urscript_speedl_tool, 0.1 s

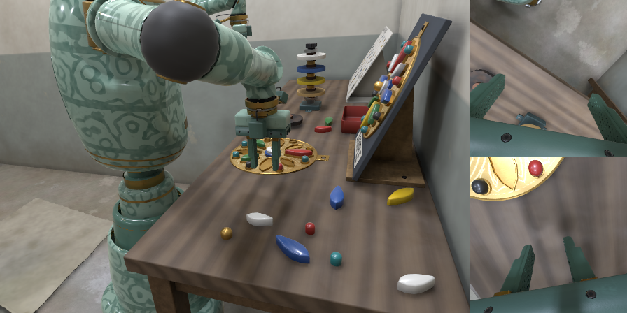R 42 320 667, 0 100 0, 92 0 -38, 40. L 11 167 1290, 1 100 0, -5 0 100, 110. Base. Camera 388, -3 41 91, 100 8 0

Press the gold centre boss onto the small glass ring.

speedl(in_tool([-0.263, -0.017, 0.001, 0.00, 0.00, 0.00]), a=5) # right
rq_move(163) # right
speedl(in_tool([0.000, 0.000, 0.000, 0.00, 0.00, 0.00]), a=5) # left
rq_move(0) # left
set_base([0.000, 0.000, 0.00])
